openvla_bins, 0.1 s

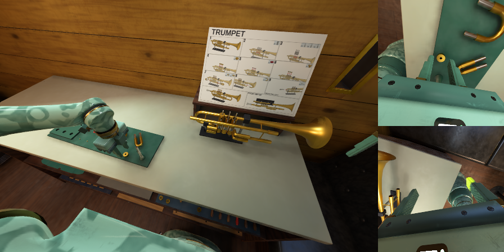R 423 108 284, 0 68 74, 26 71 -65, 110. L -276 101 544, 0 67 74, 29 -71 64, 33. Base. Head 15 48. Camera 523, 0 -67 -74

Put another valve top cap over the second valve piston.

128 128 128 128 128 128 255 129 131 131 128 129 129 76 128 128 128 128 128
